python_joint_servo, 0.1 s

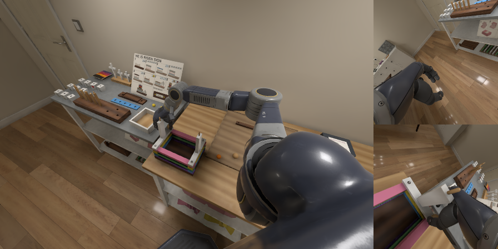R joints 50 82 -94 78 91 -57 -27, 563 -229 121, -3 -17 -98, 63 76 -15, 34, tips 17 21 125, 23 70 125, 6 70 125, -10 41 66, -21 39 60. L joints 87 56 -49 118 58 -102 12, 385 410 251, 0 0 -100, -99 -17 0, 32, tips 15 -23 124, 23 -70 125, 7 -70 125, -10 -40 66, -22 -39 59. Torso joints 609. Base. Head -34 46. Camera 98 -45 651, 57 -39 -72, -56 -83 0
right.servo_j([0.875, 1.435, -1.643, 1.366, 1.584, -0.987, -0.464])
right.gripper.move(0.034)
right.move_thumb(0.017, 0.021, 0.125)
right.move_index(0.023, 0.070, 0.125)
right.move_middle(0.006, 0.070, 0.125)
right.move_ring(-0.010, 0.041, 0.066)
right.move_little(-0.021, 0.039, 0.060)
left.servo_j([1.520, 0.977, -0.856, 2.055, 1.010, -1.777, 0.215])
left.gripper.move(0.032)
left.move_thumb(0.015, -0.023, 0.124)
left.move_index(0.023, -0.070, 0.125)
left.move_middle(0.007, -0.070, 0.125)
left.move_ring(-0.010, -0.040, 0.066)
left.move_little(-0.022, -0.039, 0.059)
torso.move(0.609)
base.move(0.000, 0.000, 0.000)
head.move(-0.600, 0.804)

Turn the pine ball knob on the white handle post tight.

right.servo_j([0.759, 1.406, -1.559, 1.084, 1.839, -1.241, -1.016])
right.gripper.move(0.030)
right.move_thumb(0.014, 0.026, 0.124)
right.move_middle(0.007, 0.071, 0.125)
left.servo_j([1.514, 0.984, -0.853, 2.051, 1.013, -1.779, 0.218])
left.move_middle(0.006, -0.071, 0.125)
left.move_little(-0.021, -0.039, 0.058)
torso.move(0.607)
